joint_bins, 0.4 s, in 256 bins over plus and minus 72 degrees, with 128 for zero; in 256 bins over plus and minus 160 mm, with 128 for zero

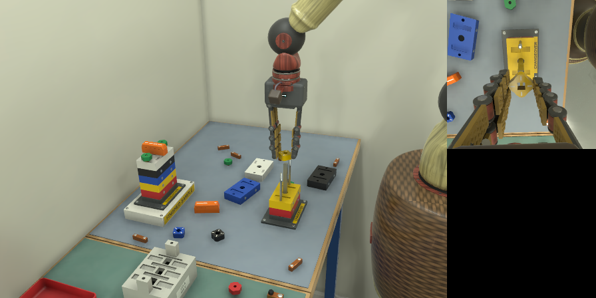R joints -2 -10 34 115 1 42 95, 424 14 194, 0 1 -100, -100 7 0, 31. Torso joints 273. Camera 244 1006 705, 29 -84 -45, -95 -30 -5

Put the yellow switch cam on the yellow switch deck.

129 128 129 129 128 125 128 43 128
